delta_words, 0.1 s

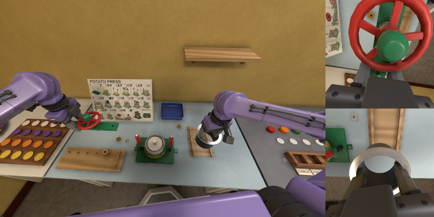R 212 459 242, -1 100 0, 99 1 16, 61. L -366 405 262, 0 100 0, -4 0 -100, 35. Base. Head -6 49. Camera 669, 0 75 66, 100 0 0

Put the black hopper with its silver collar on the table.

R right 59 down 41 near 3 tipaway 0 open 3 L up 2 near 1 tipaway 0 close 35 B500500500 E500500
